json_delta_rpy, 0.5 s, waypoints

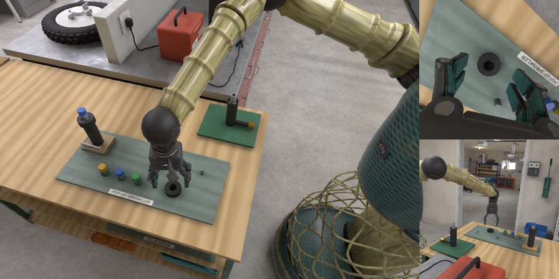R 781 109 83, 0 0 -100, 99 16 1, 80. Camera 631 469 734, 7 -63 -78, -99 -13 2

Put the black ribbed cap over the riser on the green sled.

{"arm": {"position": {"x": 0.4, "y": 0.2, "z": -53.4}, "rotation": {"roll": 0.3, "pitch": 0.0, "yaw": 0.0}, "grip": 0.64}}
